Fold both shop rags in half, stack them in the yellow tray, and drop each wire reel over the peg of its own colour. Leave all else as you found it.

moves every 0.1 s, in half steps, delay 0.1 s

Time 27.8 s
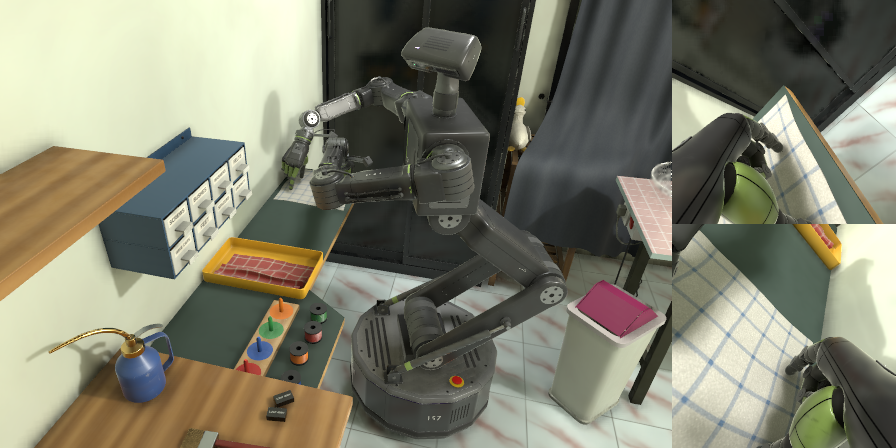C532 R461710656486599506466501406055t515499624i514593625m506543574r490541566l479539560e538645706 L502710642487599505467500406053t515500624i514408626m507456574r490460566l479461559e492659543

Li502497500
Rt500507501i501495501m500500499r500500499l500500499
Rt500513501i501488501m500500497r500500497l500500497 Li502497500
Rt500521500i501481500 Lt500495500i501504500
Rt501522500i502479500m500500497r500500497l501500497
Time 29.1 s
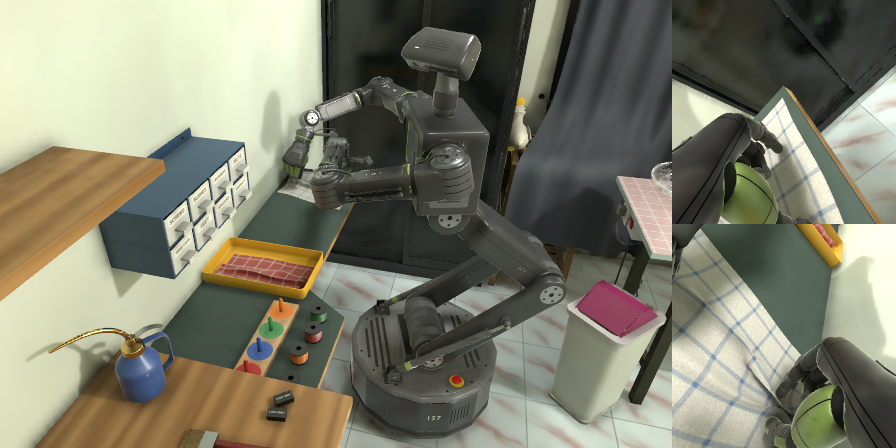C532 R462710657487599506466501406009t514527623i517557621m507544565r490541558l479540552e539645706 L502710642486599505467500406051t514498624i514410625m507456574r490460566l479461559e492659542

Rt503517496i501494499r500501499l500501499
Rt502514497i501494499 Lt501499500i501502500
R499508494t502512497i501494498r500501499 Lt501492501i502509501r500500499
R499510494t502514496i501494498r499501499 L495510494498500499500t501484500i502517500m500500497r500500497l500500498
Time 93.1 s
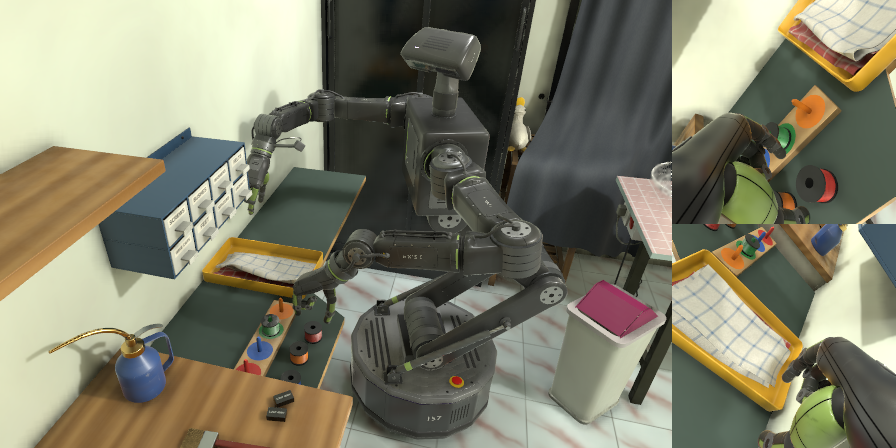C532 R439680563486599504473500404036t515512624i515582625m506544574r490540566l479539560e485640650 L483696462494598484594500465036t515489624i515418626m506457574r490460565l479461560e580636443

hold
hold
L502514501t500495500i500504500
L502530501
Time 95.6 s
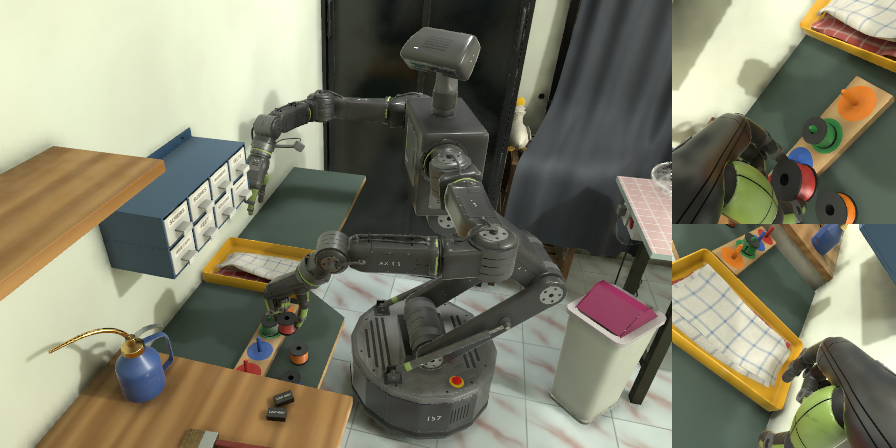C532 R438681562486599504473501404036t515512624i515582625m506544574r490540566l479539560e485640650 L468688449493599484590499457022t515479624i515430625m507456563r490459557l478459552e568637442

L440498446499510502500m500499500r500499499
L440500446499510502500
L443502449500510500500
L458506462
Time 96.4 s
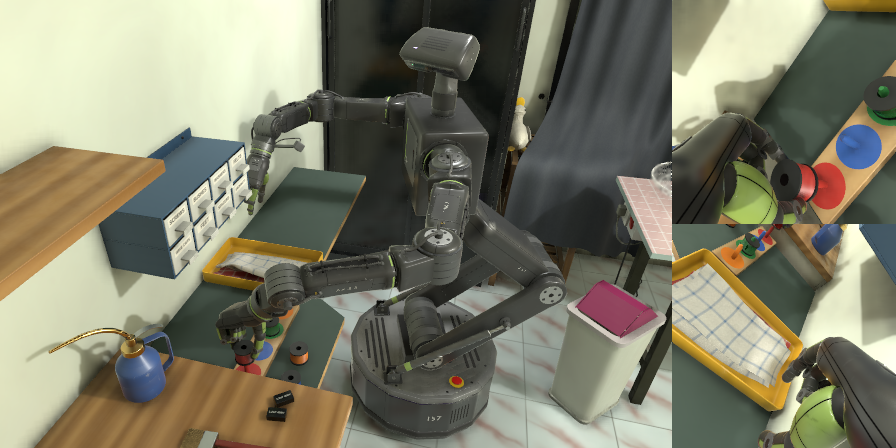C532 R438681562486599504473500404036t515512624i515582625m506544574r490540566l479539560e485640650 L449691432492599486586500449022t515479624i515430625m507455563r490458556l478458551e544641445

L503496502497500500500
hold
hold
L500500503
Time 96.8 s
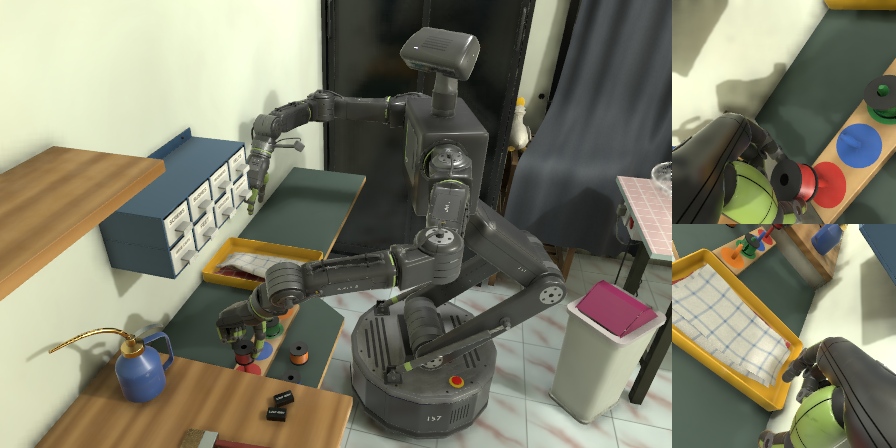C532 R438681563486599504473500404036t515512624i515582625m506544574r490540566l479539560e485640650 L449691432491598485586500449022t515479624i515430625m507455563r490458556l478458551e545641445

L499506504
L499512504
L500516503
L502524504
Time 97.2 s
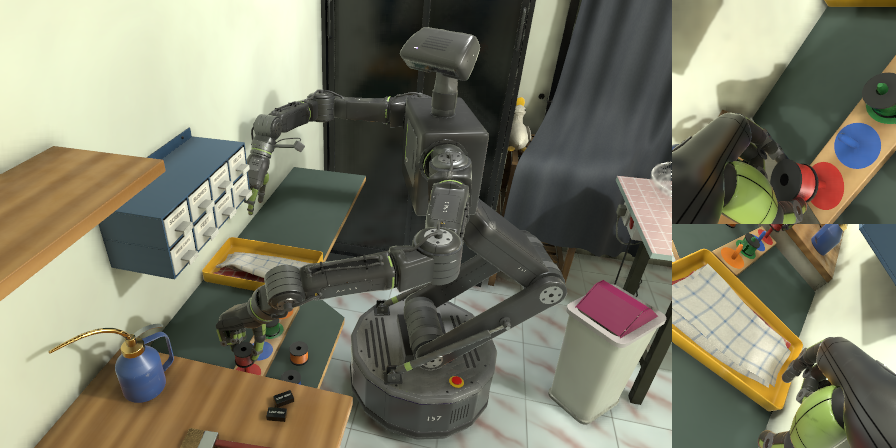C532 R438681563486599504473500404036t515512624i515582625m506544574r490540566l479539560e485640650 L449693432491598484586499449022t515479624i515430625m507455563r490458556l478458551e544641445

L502528504
L500528503
L502528501
L502522501
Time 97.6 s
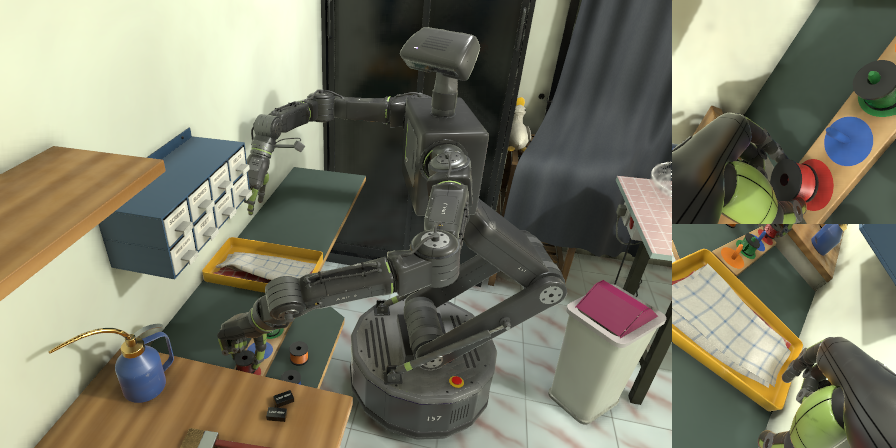C532 R438681562486599504473500404036t515512624i515582625m506544574r490540566l479539560e485640650 L449700433491598484586499449022t515479624i515430625m507455563r490458556l478458551e544643445

L503514502
hold
L502498501
hold
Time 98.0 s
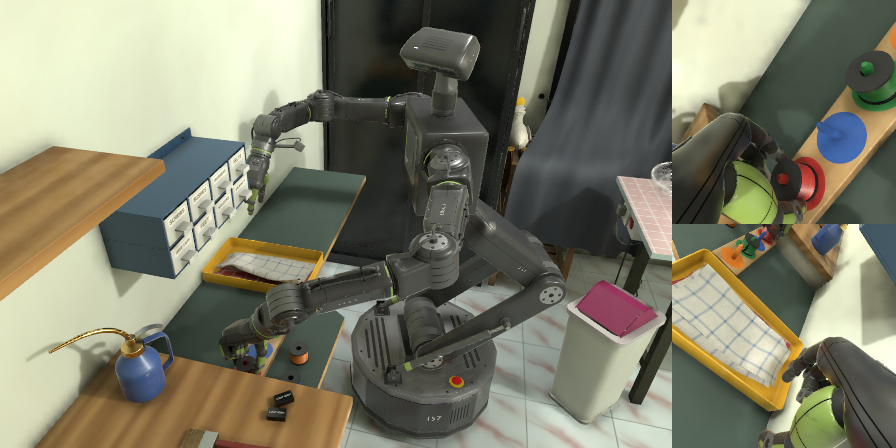C532 R439681562486599504473500404036t515512624i515582625m506544574r490540566l479539560e485640650 L449703433491598484586499449022t515479624i515430625m507455563r490458556l478458551e544644445

hold
Lt501489498i501511498
L502494504t500496499i500504499
L502492504t500501500i500499500
L502488501t500503500i500497500
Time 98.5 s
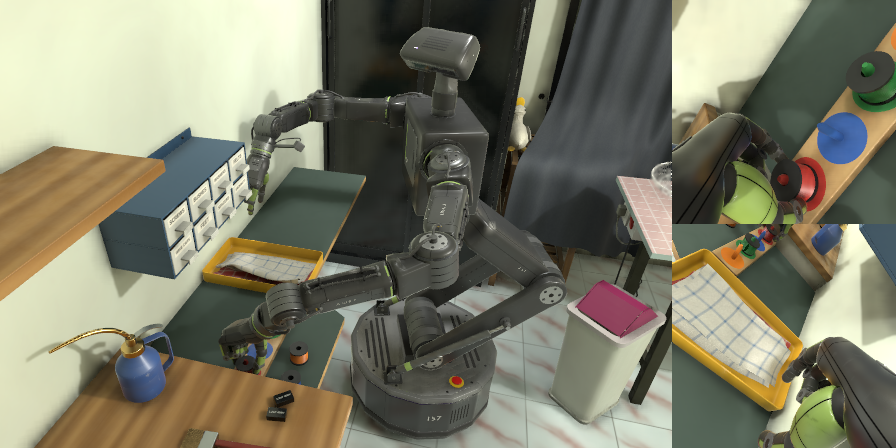C532 R438681562486599504473500404036t515512624i515582625m506544574r490540566l479539560e485640650 L449703433491598484586499449024t515480624i515429625m507455563r490458556l478458551e543644445

L502474501t500505500i500495500
L506456499t500509500i500489500m500501505r500500503l500501501
L525446496500502500500t500506500i500492500m500500506r500501504l500502505
L547446487500504500500m500500506r500500505l500501504
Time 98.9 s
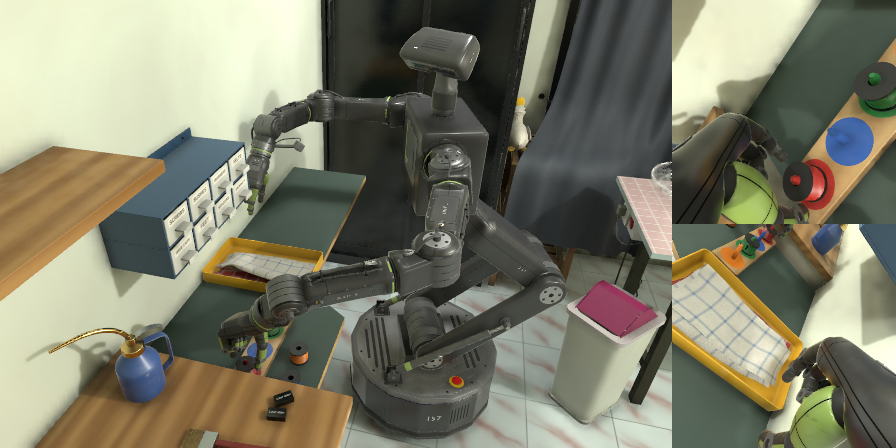C532 R438681562486599504473500404036t515512624i515582625m506544574r490540566l479539560e485640650 L449697432491598484586500449035t515487624i515420625m507456566r490458558l478459552e544643445

L567464479500506500500m500500506r500501504
L578488478502510501500m500501505r500500503l500500502
L582506478501510498500
L574516480501508498500r500500502
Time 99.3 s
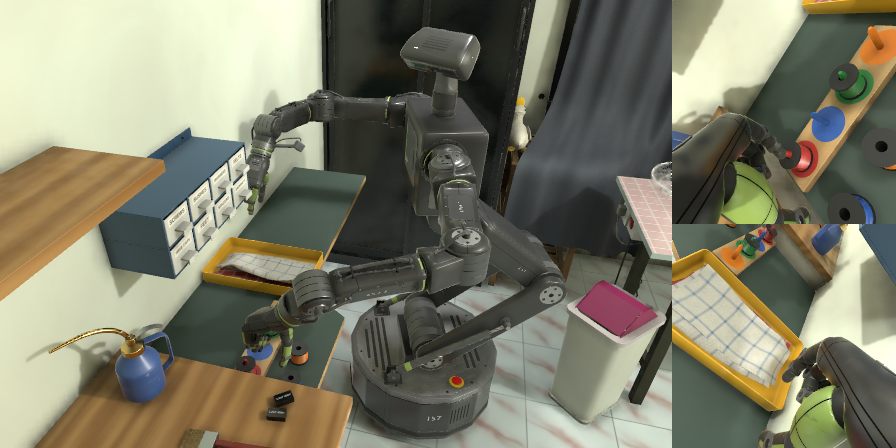C532 R439681562486599504473500404036t515512624i515582625m506544574r490540566l479539560e485640650 L464691428490598485583500444037t515489624i515418625m507456573r490459563l478460556e556640442

L548526488l501500502
L522530496r500500502
L507520500r500501501
Lr500501501l500501501
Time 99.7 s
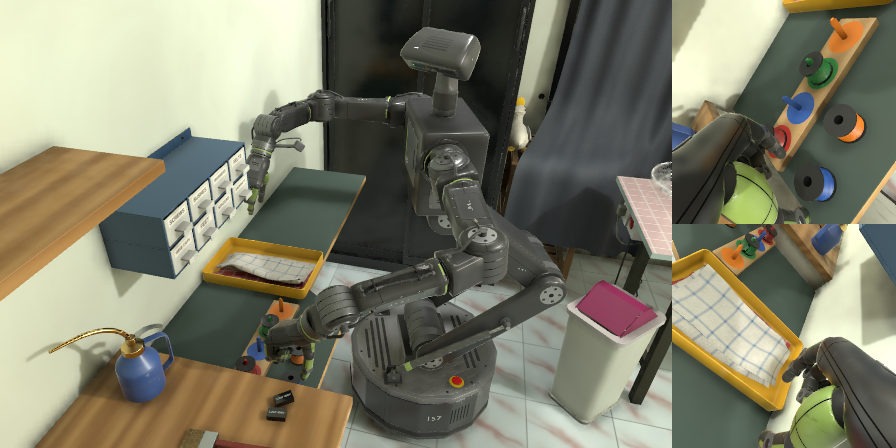C532 R439681563486599504473500404036t515512624i515582625m506544574r490540566l479539560e485640650 L473697425490598486581500442037t515489624i515418625m507456574r490459565l479460558e565638442

Lr500501501
hold
L500498503t500495500i500505500
L500512503
L502528504t500495500i500505500
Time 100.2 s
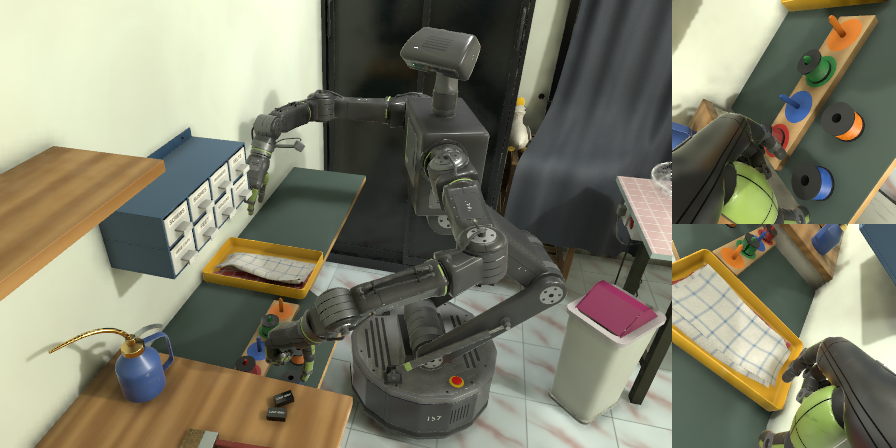C532 R439681562486599504473500404036t515512624i515582625m506544574r490540566l479539560e485640650 L473698425490598486581500442033t515487624i515421625m507456574r490460566l478461559e564638442

L502534504t500496500i500505500
L502532504t500496500i500505500
L502522501i500505500
L502510501t500496500i500502500
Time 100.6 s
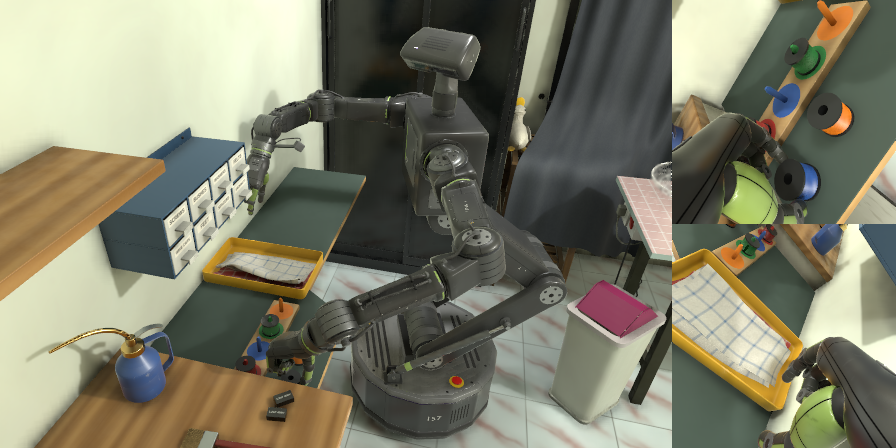C532 R438681562486599504473500404036t515512624i515582625m506544574r490540566l479539560e485640650 L473706426490599486581500442025t515481624i515426625m507456574r490460566l478461559e563639442

L502502501t500496500i500499500
Lt500501500i500501500
Lt500496499i501507499r500500499
Lt500490498i501513498m500500497r500500497l501499498
Lt501486497i502515496
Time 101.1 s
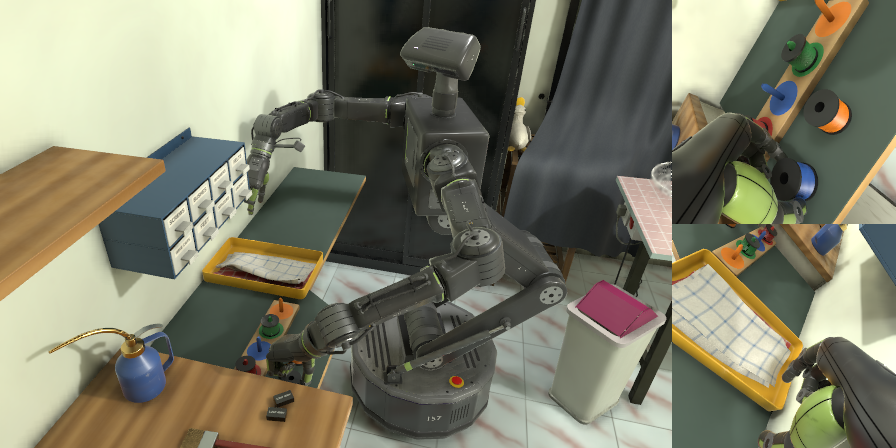C532 R439681563486599504473500404036t515512624i515582625m506544574r490540566l479539560e485640650 L473707425490598486582500442023t515480624i515428625m507456574r490460566l478461559e563640442

L503494502i502514497m500500497r500500497l501499497
L503476502t501485497i502514497m500500497r500500497
L502454501m500500497r500500497l500500498
L500430503m500500497r500500497l500500498
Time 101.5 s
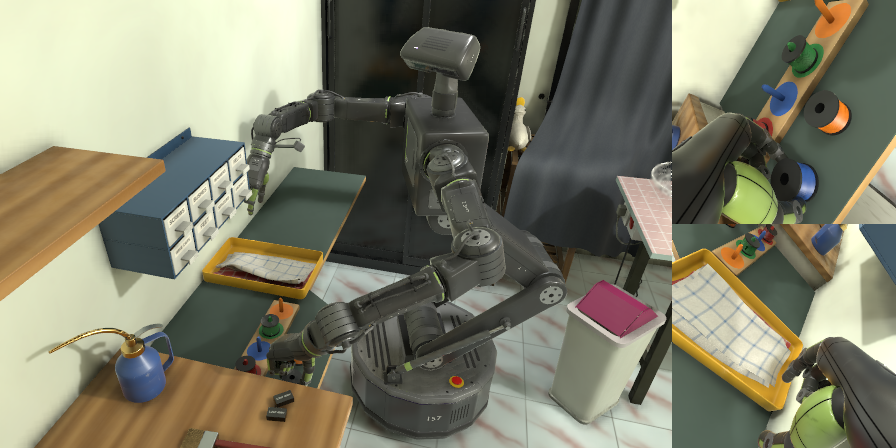C532 R438681562486599504473501404036t515512624i515582625m506544574r490540566l479539560e485640650 L473705426490599486581500442021t515479624i516430625m507456570r490460562l479460556e563639442

L498418506
L482430524500494500500m500500497r500499497l500499498
L465454544500486500500
L451478561500480500500m500500497l500499498
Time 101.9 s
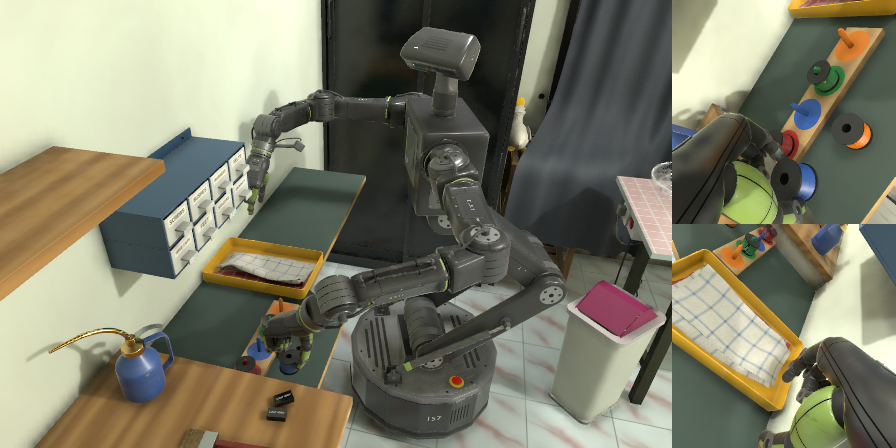C532 R439681563486599504473500404036t515512624i515582625m506544574r490540566l479539560e485640650 L471691428490598486583500444021t515479624i516430625m507456566r490460559l479460554e565638442

L446494567500476500500m500499498r499499498l500499498
L445500572499474502500
L449502567499474502500
Re498500499 L461506551r500498499e465502504
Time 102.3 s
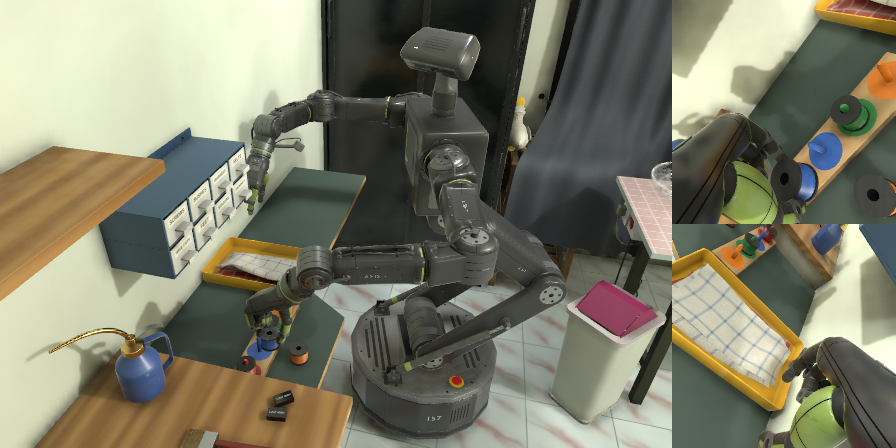C532 R438681563486599504473501404036t515512624i515582625m506544574r490540566l479539560e485640650 L460689441493598484591499458022t515479624i516430625m507455563r490458556l478458551e559639442

L476510532
R502498501 L491508516500498500500
L500504507
hold
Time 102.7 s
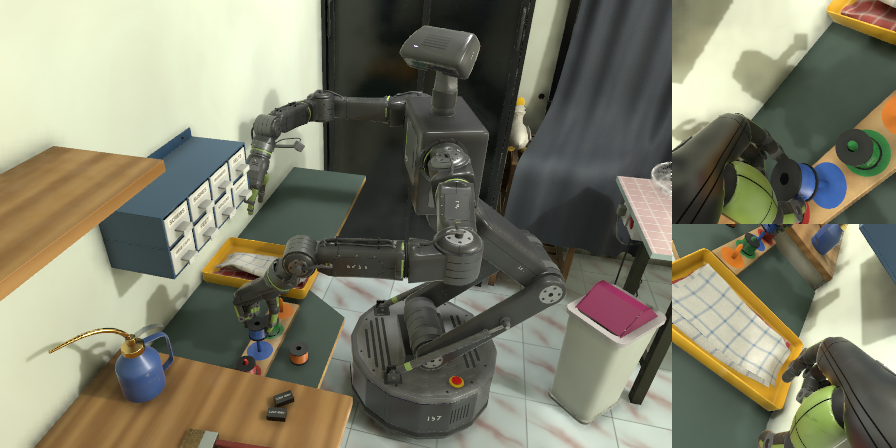C532 R438681563486599504473501404036t515512624i515582625m506544574r490540566l479539560e485640650 L453691449495598483594499465022t515479624i516430625m507455563r490457556l478458551e553640443

hold
L502500501
L502504501
L503512502t502485498m500500499
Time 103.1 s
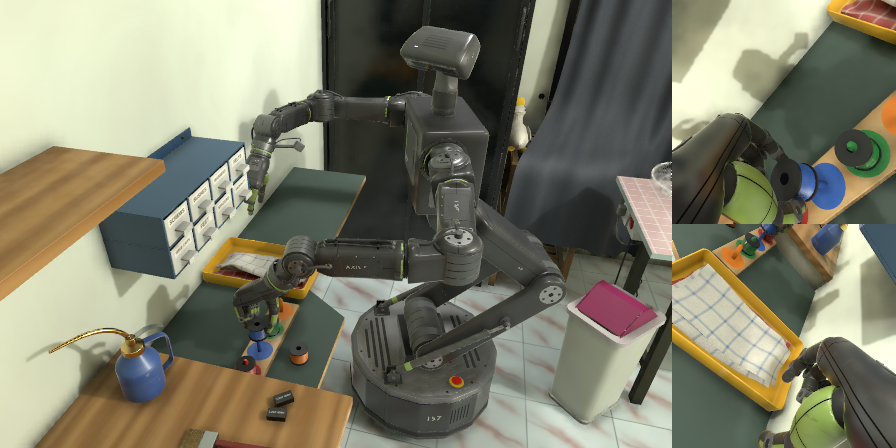C532 R438681562486599504473500404036t515512624i515582625m506544574r490540566l479539560e485640650 L453692449495598483594499465022t515479624i516430625m507455563r490457556l478458551e553640443

L503518502
L502524501
L500526503
L500528503
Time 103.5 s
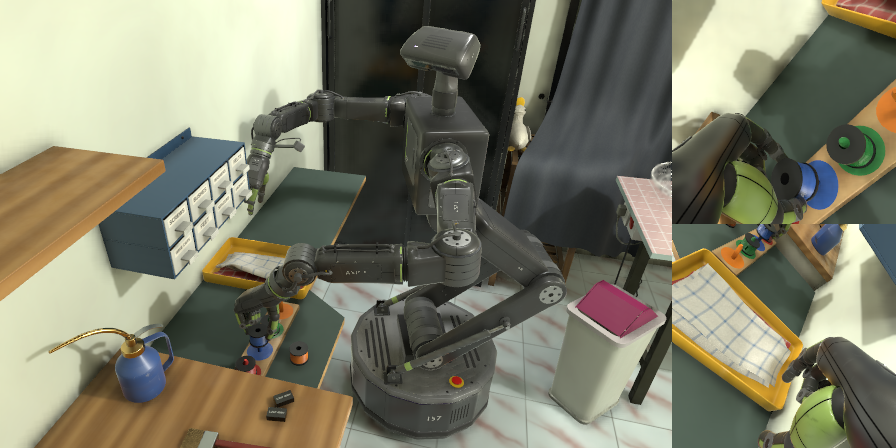C532 R438681563486599504473500404036t515512624i515582625m506544574r490540566l479539560e485640650 L453697449495598483594499465022t516479625i516429625m507455562r490457556l478458551e553641443

L502526501
L502522501
L502514501
hold
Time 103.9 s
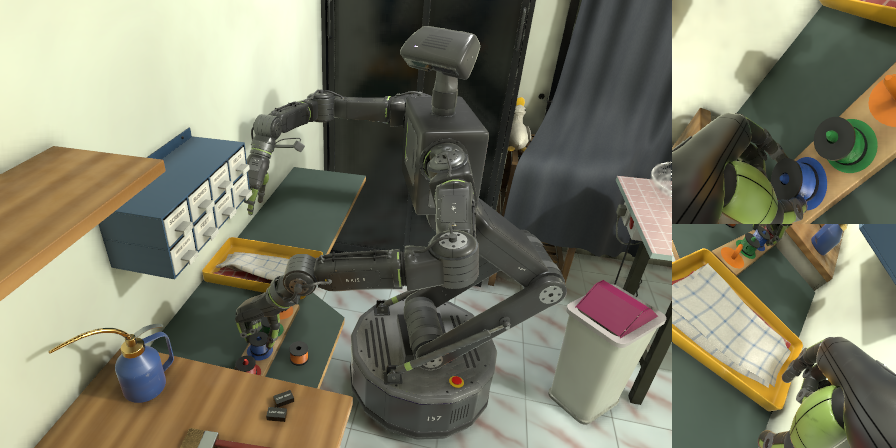C532 R438681562486599504473500404036t515512624i515582625m506544574r490540566l479539560e485640650 L453703449495598483594499465022t516479625i516429625m507455562r490457556l478458551e552642443

hold
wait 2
Lt502489498i501511498
Lt500496499i500504499
L502494501t500501500i500499500
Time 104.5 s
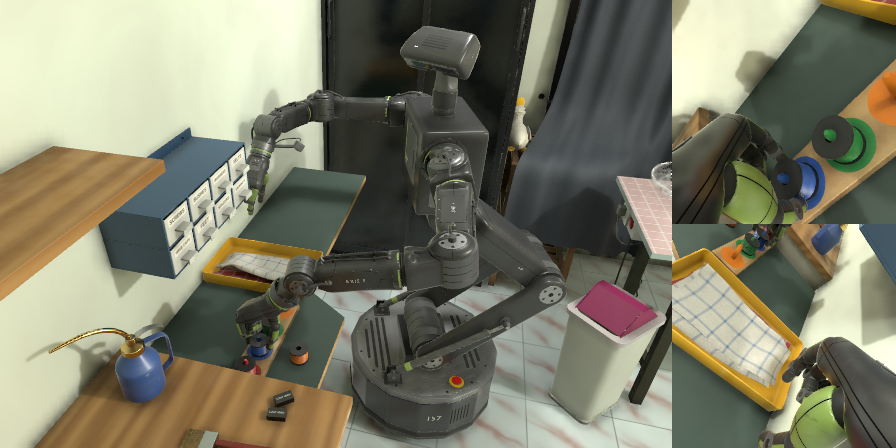C532 R438681563486599504473500404036t515512624i515582625m506544574r490540566l479539560e485640650 L453703449495598483594499465022t516479625i516429625m507455562r490457556l478458551e552642443

L503488502t499503500i500497500
L503468502t500505500i501495500
L509448501t499510500i500489500m500501505r500502504l501502502
L540444497t500507500i500492500m500501506l500501503
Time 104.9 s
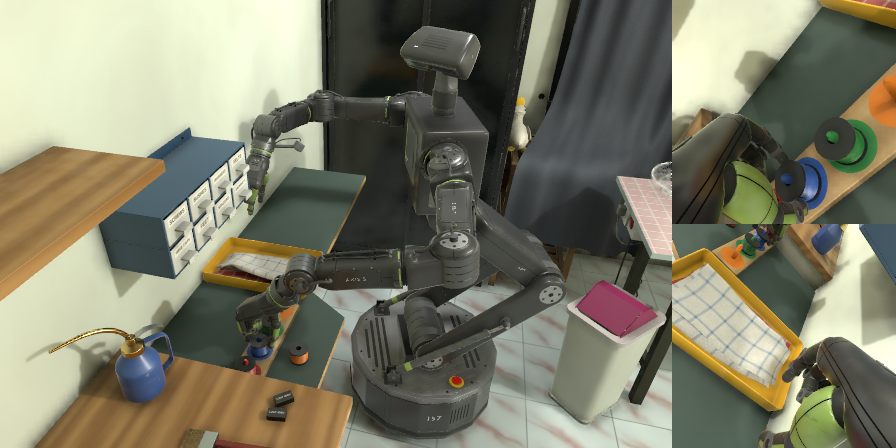C532 R438681562486599504473501404036t515512624i515582625m506544574r490540566l479539560e485640650 L454700449494598483594499465027t516482625i516426626m507455562r490457556l478458551e553641443

L572454493m500500506r500502507l500502506
L593478491t500501500m500500506r500500504e590482496
L595504492m500500506r500500502l500500502
L566526494r500500502l501500502e559494501
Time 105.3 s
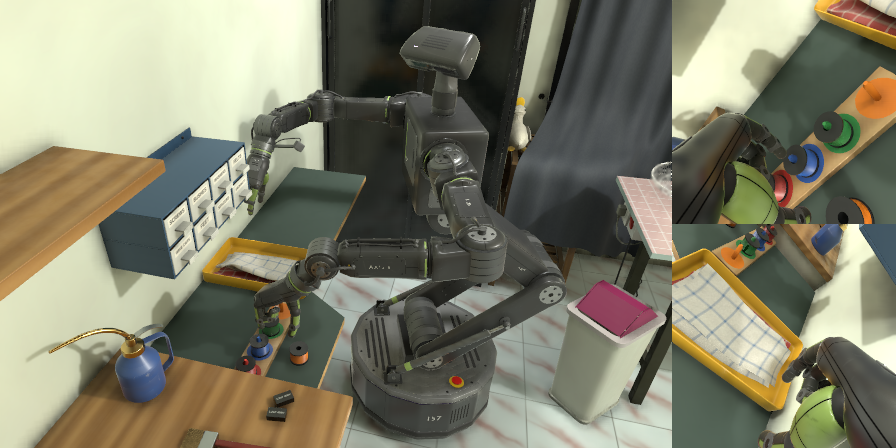C532 R438681562486599504473500404036t515512624i515582625m506544574r490540566l479539560e485640650 L467691447494598483594500465037t515489625i516418626m507456570r490459562l478461557e566637442

Re501492498 L531532498t500499500e524502500
L509524501r500500502
Lr500500502l500500501
hold
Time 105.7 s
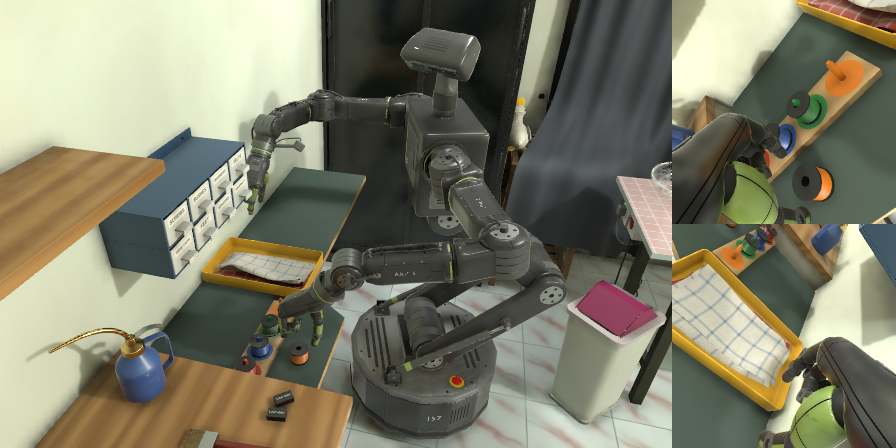C532 R438680562486599504473500404036t515512624i515582625m506544574r490540566l479539560e485639650 L476697446494598483594500465037t515489625i516418626m507456574r490459564l479461559e575637442

Lr500501501
L502500501t500496500i500505500
L500514500
L500528500502500501500t500496500i500505500
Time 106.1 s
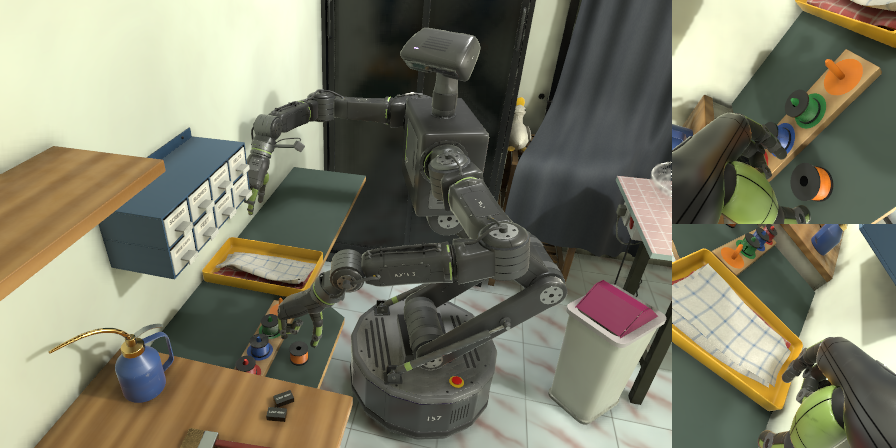C532 R438681563486599504473500404036t515512624i515582625m506544574r490540566l479539560e485640650 L476698446494598483594499465034t515487625i516420626m507456574r490460566l478461559e574637442

L502534501t499496500i499505500
L502532501t499496500i499505500
L500522503t500496500i500505500
L500512503t500495500i500501500
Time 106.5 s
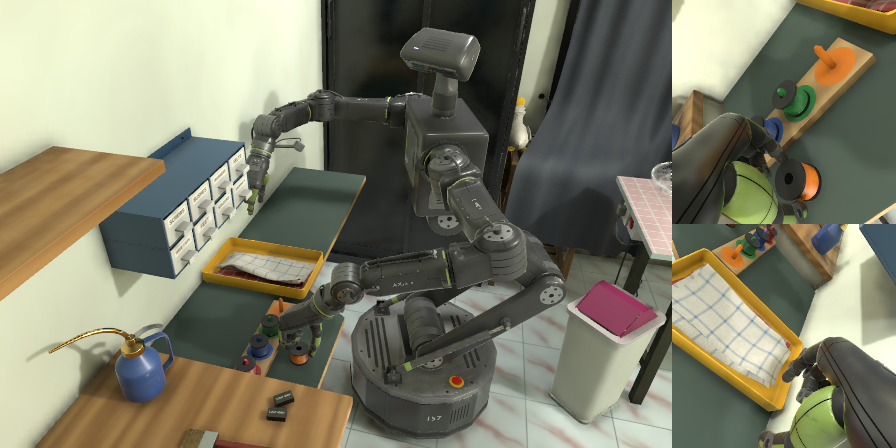C532 R438681563486599504473500404036t515512624i515582625m506544574r490540566l479539560e485640650 L476706446494599484594500465026t515482625i515426626m507456574r490460566l479461559e573637442

Lt500495500
Lt500497499i500504499
Lt501493498i501510498m500500498r500500498l500500499
Lt501488497i502515497m500500497r500500497l501500497
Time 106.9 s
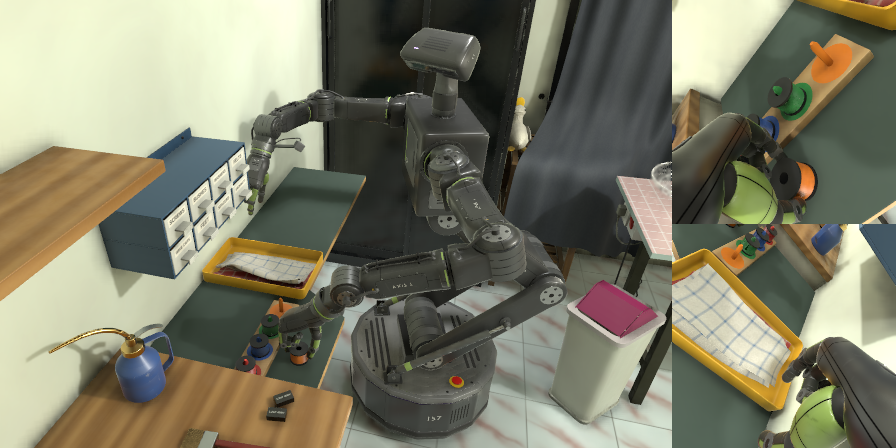C532 R438681562486599504473500404036t515512624i515582625m506544574r490540566l479539560e485640650 L476707446494599484594500465023t515480625i515427625m507456574r490460566l478461559e572637442

Lt501485497i502515497m500500497r500500497
L502492501m500500497r500500497l501499497
L503476502m500500497r500500497
L503456502m500500497r500500497l500500498
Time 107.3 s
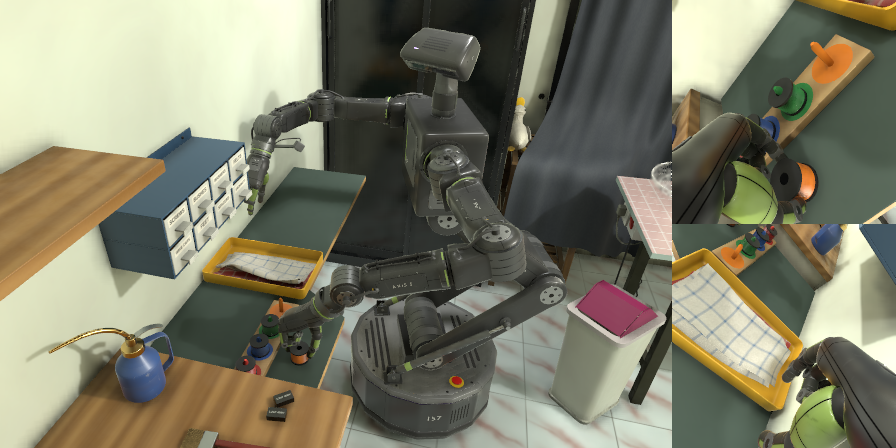C532 R438681562486599504473500404036t515512624i515582625m506544574r490540566l479539560e485640650 L476706446494599484594500465022t515479624i515429625m507456570r490460562l479460556e572637442

L502436501m500500497r500500497l500500498
L499424504
L492430524m500500497r500499498l500499498
L486448547498500499500
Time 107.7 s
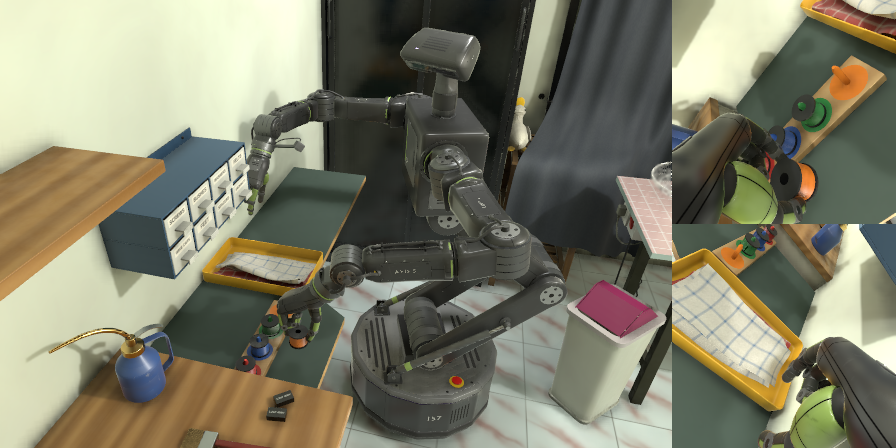C532 R438681563486599504473500404036t515512624i515582625m506544574r490540566l479539560e485640650 L475693447494599484594500465022t515479624i515429625m507456566r490460559l479460553e575636442

L479472566m500500497r500499498l500499498
L474492577
L473500582
L474500580m500499499r499498499
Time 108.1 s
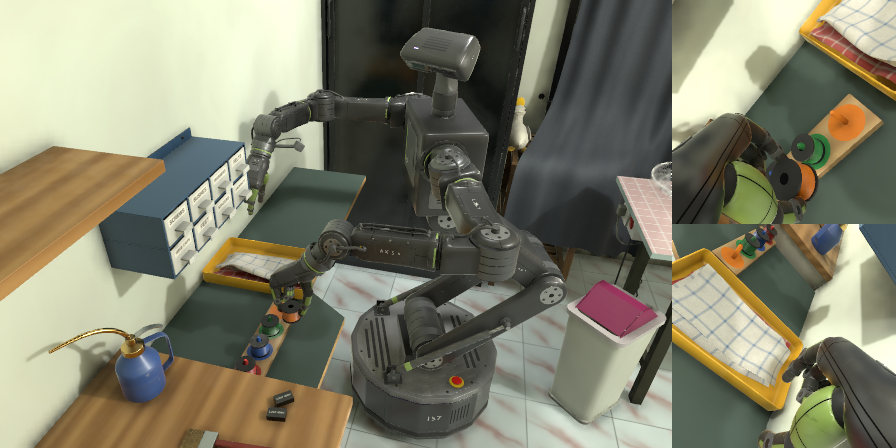C532 R438681563486599504473500404036t515512624i515582625m506544574r490540566l479539560e485640650 L470688461494598483594499465022t515479624i515429625m507456563r490459557l478459551e569637442

L474500580
L476502577
L482508559
L489512536
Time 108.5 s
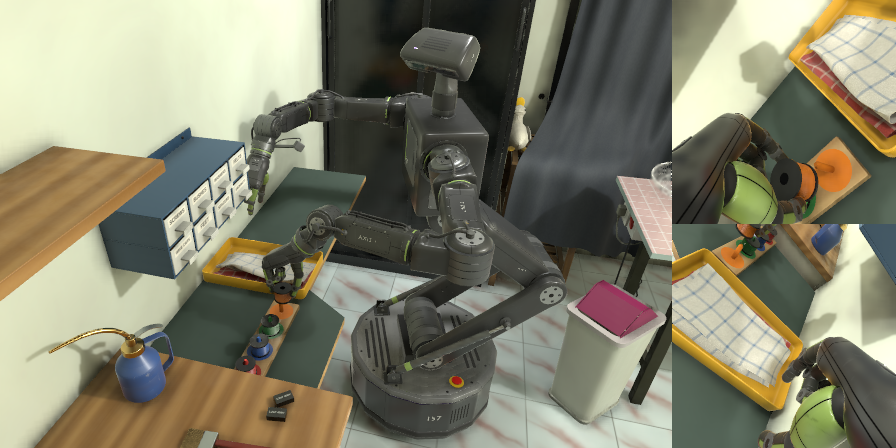C532 R438681563486599504473500404036t515512624i515582625m506544574r490540566l479539560e485640650 L464689478495598483594499465022t515479624i515429625m507455562r490457556l478459551e558640442

L496508519
Le496496499
hold
hold
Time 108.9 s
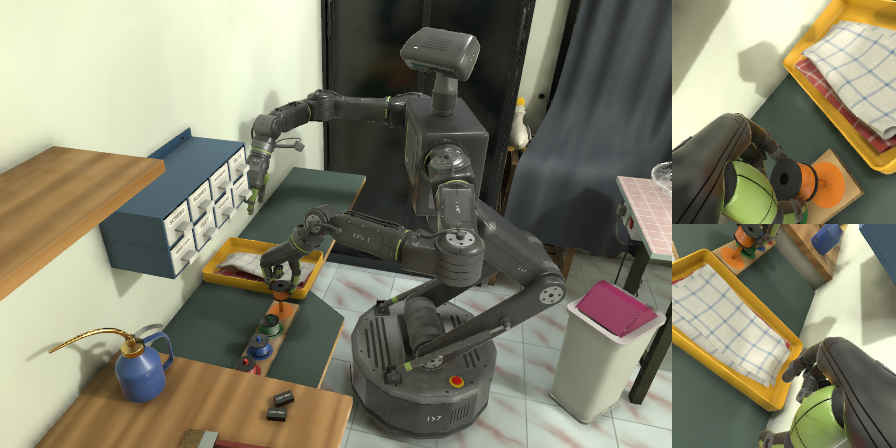C532 R438681562486599504473500404036t515512624i515582625m506544574r490540566l479539560e485639650 L463691481495598483594499465022t515479624i515429625m507455562r490457556l478459551e554641443

L500502500
L497506500
L499512502
L500518503
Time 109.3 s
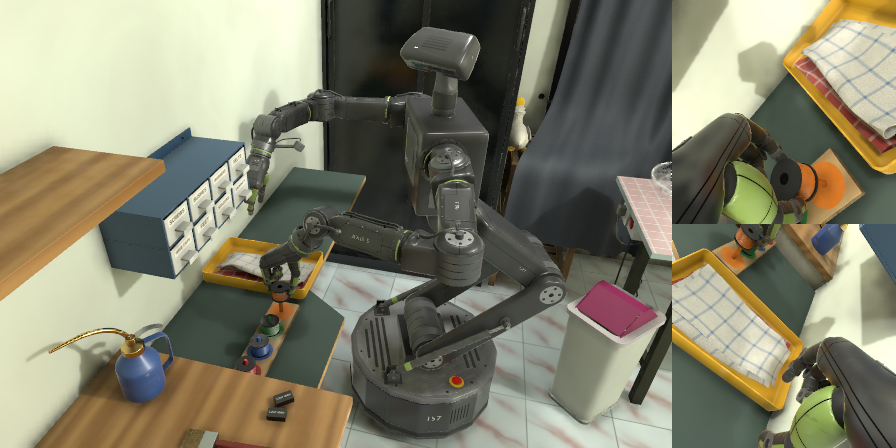C532 R438681562486599504473500404036t515512624i515582625m506544574r490540566l479539560e485639650 L462692481494598483594499465022t515479624i515429625m507455562r490457556l478459551e554640443

L502524501
L502528501
L500528503
L502528501
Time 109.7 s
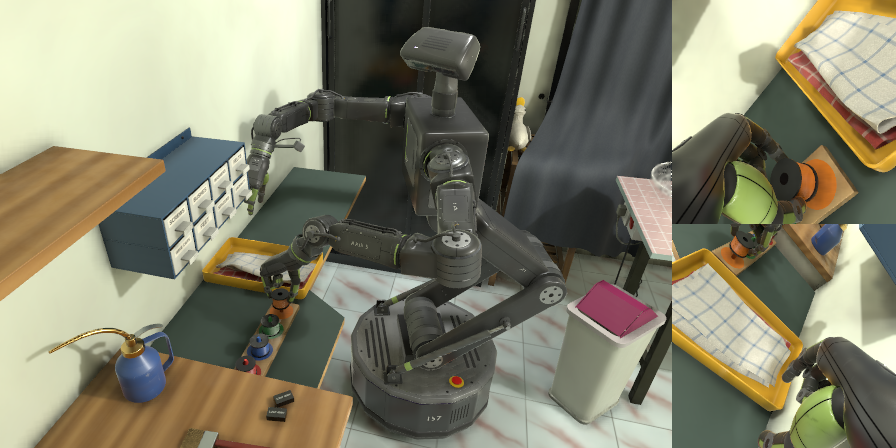C532 R438681563486599504473500404036t515512624i515582625m506544574r490540566l479539560e485639650 L462698481495598483594499465022t515479624i515429625m507455562r490457556l478459551e553641443

L502522501
L503514502
L502504501
hold
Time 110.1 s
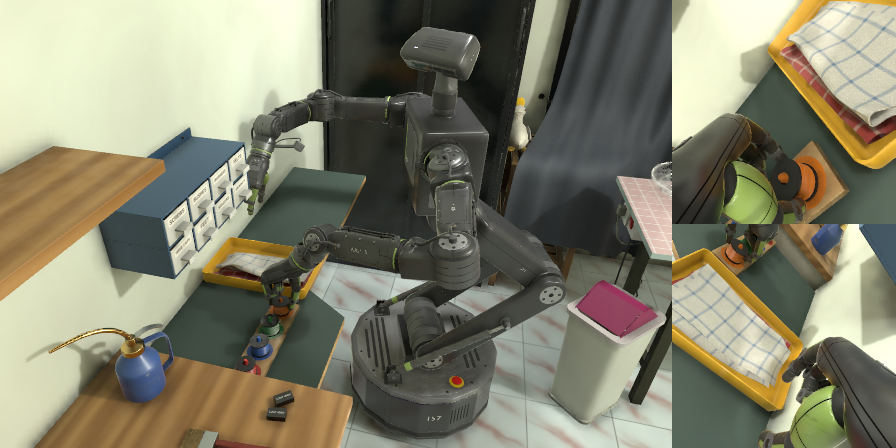C532 R438681563486599504473500404036t515512624i515582625m506544574r490540566l479539560e485639650 L462703481495598483594499465022t515479624i515429625m507455562r490457556l478459551e553642443

hold
Lt500489498i501511498
L500494503t500496499i500504499
Lt500501500i500499500
L502488501t500503500i500497500
L503472502t500505500i500495500
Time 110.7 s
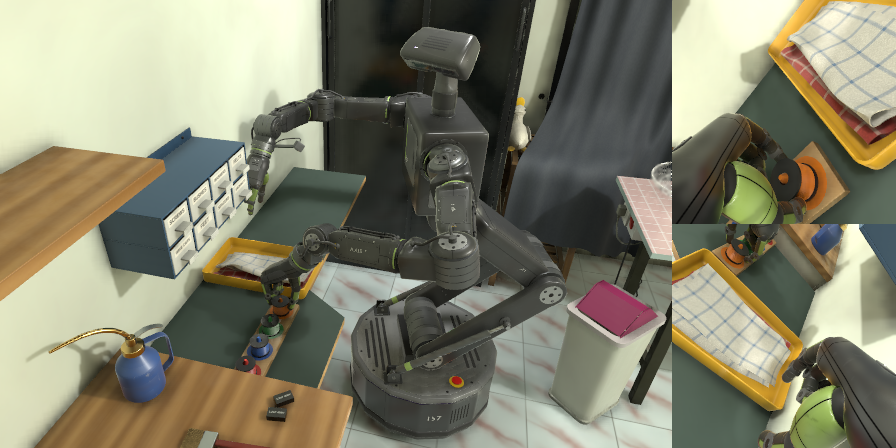C532 R438681563486599504473500404036t515512624i515582625m506544574r490540566l479539560e485639650 L462703481495598483594499465024t515480624i515428625m507455562r490457556l478459551e553642443

L504452501t500509500i500490500m500501505r500500503l500500503
L511432498t500507500i500492500m500501506r500501504l500501503
L522418496t500504500m499500507r500502507l501502506
L544426490i500499500m499500506r500501504l500501503
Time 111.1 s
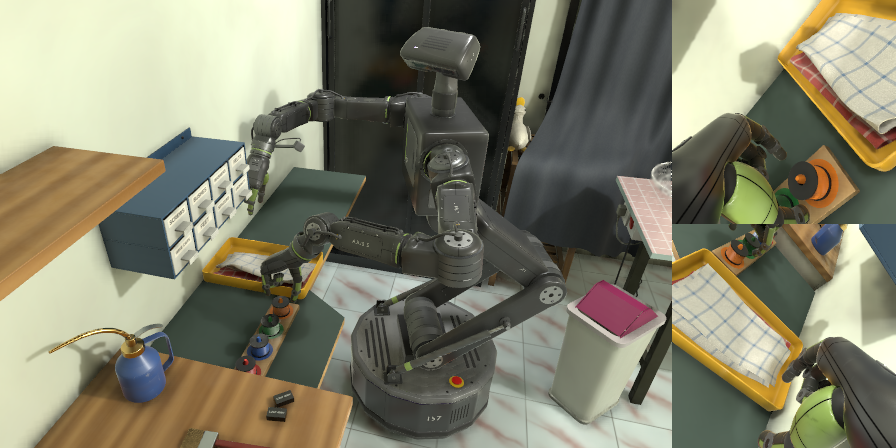C532 R438681562486599504473500404036t515512624i515582625m506544574r490540566l479539560e485639650 L463694480494598483594500465036t515488624i515419625m507456567r490458559l478459553e554641443

L562442483m500500505r500499503l500500503
L559460484r500500502l500500502
L544476490m500500502r500501503
L522490496
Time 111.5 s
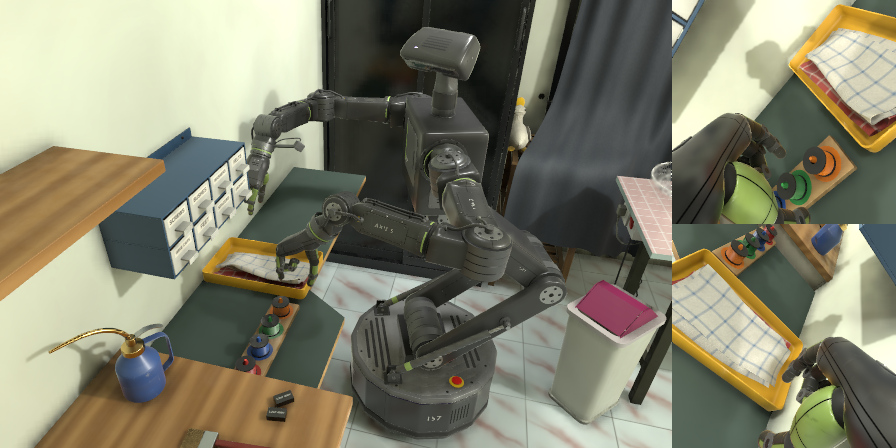C532 R439681562486599504473500404036t515512624i515582625m506544574r490540566l479539560e485639650 L474681477494598483594500465038t515489624i515418625m506456573r490459564l478460558e566637442

Ll501500501
hold
hold
L502496501
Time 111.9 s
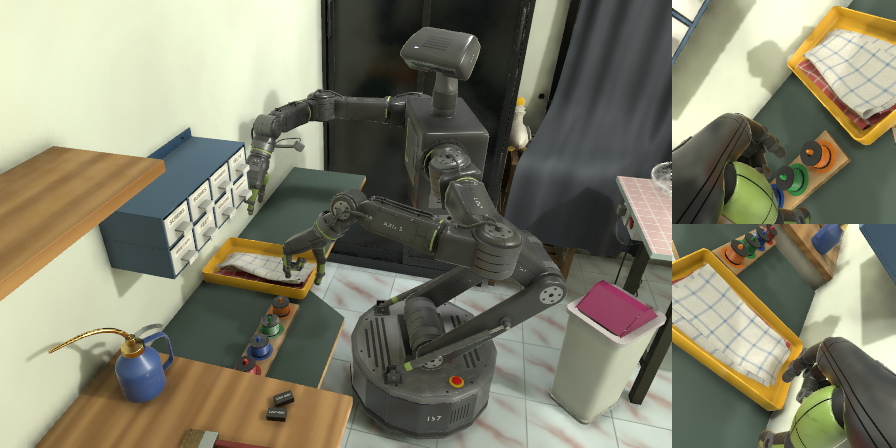C532 R438681563486599504473500404036t515512624i515582625m506544574r490540566l479539560e485639650 L477680477494598484594500465038t515489624i515418625m506456574r490460566l479460559e569636442

hold
hold
hold
hold
